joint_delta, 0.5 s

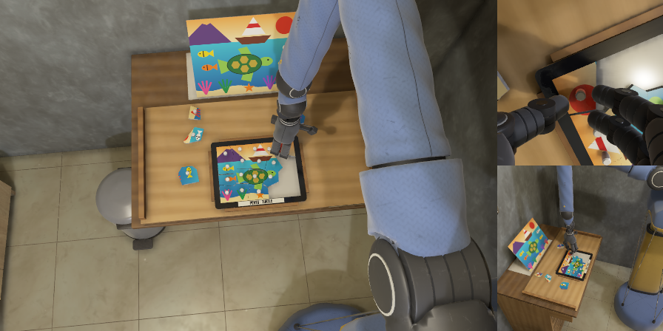R joints 4 106 -84 115 -9 -9 32, 135 -746 57, 0 0 -100, 49 87 1, 21, tips 0 -23 176, 15 22 178, -15 20 178. Torso joints 914. Base. Camera 322 -210 1348, -5 -35 -94, -99 14 0

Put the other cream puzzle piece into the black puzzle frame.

R531499580445393564417501t500499500i500500500m500502501 T501 B500500500
